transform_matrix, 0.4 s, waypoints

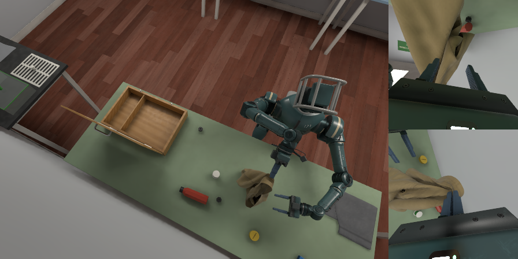R 578 -92 1261, 82 0 -57, 57 0 82, 2. L 632 33 1011, 17 -97 -18, 99 17 -1, 65. Base. Camera 906 -329 2235, -36 -19 -91, -44 90 -1
right matrix: -0.002 0.568 0.823 0.578 1.000 0.004 0.000 -0.092 -0.003 0.823 -0.568 1.261; gripper: 0.002
left matrix: -0.040 0.985 0.167 0.632 0.175 0.172 -0.970 0.033 -0.984 -0.010 -0.179 1.011; gripper: 0.065
base: 0.000 0.000 0.000

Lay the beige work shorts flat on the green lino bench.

right matrix: -0.002 0.568 0.823 0.577 1.000 0.005 0.000 -0.092 -0.004 0.823 -0.568 1.262; gripper: 0.000
left matrix: -0.039 0.984 0.171 0.638 0.174 0.176 -0.969 0.025 -0.984 -0.008 -0.178 1.012
